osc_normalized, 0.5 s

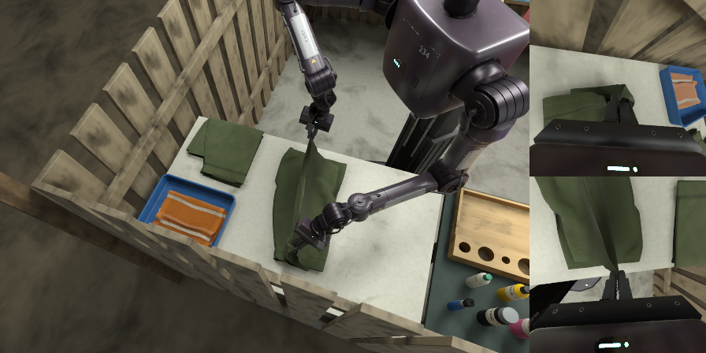R 361 -110 179, 16 -1 -99, 73 -67 12, 4. L 585 239 103, 69 3 -72, 50 -74 44, 2. Base. Camera 685 505 1211, -9 -45 -89, -93 36 -9

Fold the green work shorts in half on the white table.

[0.111, -0.111, -0.190, 0.001, 0.065, 0.004, 0.89, 0.100, -0.087, -0.083, -0.307, 0.173, 0.301, 1.00, 0.000, 0.000, 0.000]
